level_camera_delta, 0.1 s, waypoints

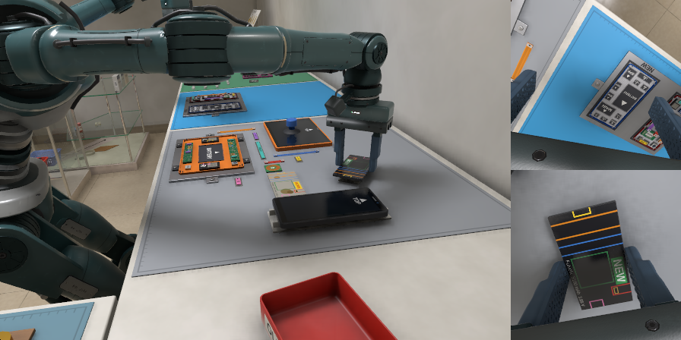R 180 298 656, -1 100 1, -85 -1 52, 55. L -215 101 1067, 0 100 0, -46 0 89, 110. Base. Camera 1179, -2 42 91, 100 6 0

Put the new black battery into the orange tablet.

R500485500500499500492 B501500500
